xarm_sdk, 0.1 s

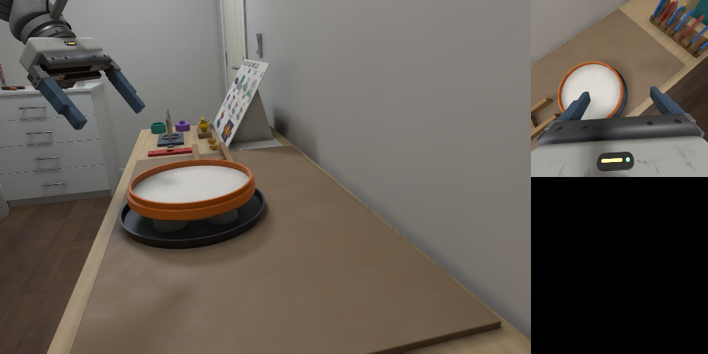R 524 27 229, 61 -20 -77, -32 -95 -1, 110. Camera 787 -482 316, -5 93 -36, 100 4 -3
arm.set_servo_cartesian([523.8, 27.0, 228.7, -179.6, -39.8, -18.9])
arm.set_gripper_position(849)

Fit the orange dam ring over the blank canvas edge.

finish()
